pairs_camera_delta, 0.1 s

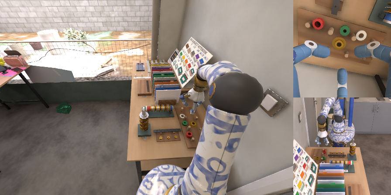R 272 65 723, -1 74 67, 20 -66 73, 44, tips 0 -30 132, 26 15 133, -26 15 132. Base. Camera 735, 0 -74 -68

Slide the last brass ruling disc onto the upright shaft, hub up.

position x=+41 y=+17 z=+22 rotation rx=+0.5 ry=+7.0 rz=+5.7 grip=+1 thumb thumb_x=+0 thumb_y=+0 thumb_z=+0 index index_x=+0 index_y=+0 index_z=+0 middle middle_x=+0 middle_y=+0 middle_z=+0
